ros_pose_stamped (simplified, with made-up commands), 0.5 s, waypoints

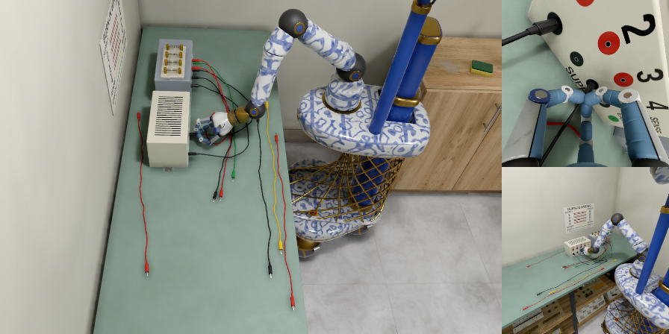R 617 225 41, 84 9 -53, 36 -84 42, 1, tips 0 -9 133, 5 3 130, -8 6 134. Base. Camera 439 1527 1397, -2 -65 -76, -100 -6 7
pose: {position: {x: 0.6167, y: 0.2247, z: 0.0414}, orientation: {x: 0.833, y: 0.269, z: 0.472, w: 0.099}}
gripper: {position: 0.0005}
thumb: {thumb_x: 0.0000, thumb_y: -0.0091, thumb_z: 0.1331}
index: {index_x: 0.0050, index_y: 0.0028, index_z: 0.1298}
middle: {middle_x: -0.0077, middle_y: 0.0063, middle_z: 0.1341}
base: {forward: 0.0000, left: 0.0000, turn_left: 0.000}

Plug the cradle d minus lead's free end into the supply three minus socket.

pose: {position: {x: 0.6134, y: 0.2229, z: 0.0421}, orientation: {x: 0.832, y: 0.268, z: 0.475, w: 0.101}}
gripper: {position: 0.0000}
thumb: {thumb_x: 0.0000, thumb_y: -0.0098, thumb_z: 0.1292}
index: {index_x: 0.0070, index_y: 0.0042, index_z: 0.1279}
middle: {middle_x: -0.0057, middle_y: 0.0032, middle_z: 0.1276}
base: {forward: 0.0007, left: 0.0001, turn_left: -0.001}
